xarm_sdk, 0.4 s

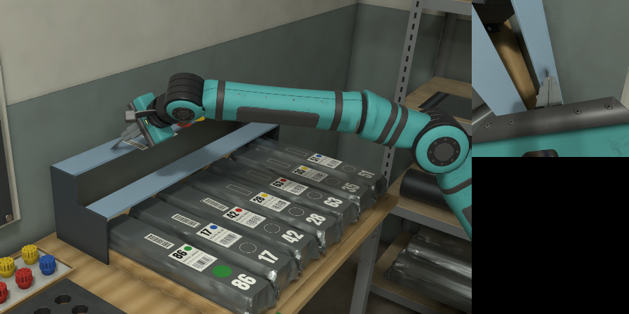R 1094 207 239, 75 -24 -62, 59 -18 78, 0. Camera 508 1312 782, 25 -87 -43, -95 -30 5
arm.set_servo_cartesian([1093.6, 207.4, 238.7, 128.4, 0.2, 72.5])
arm.set_gripper_position(0)

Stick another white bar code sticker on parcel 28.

arm.set_servo_cartesian([1002.7, 172.0, 237.7, 130.2, -0.1, 72.5])
arm.set_gripper_position(4)
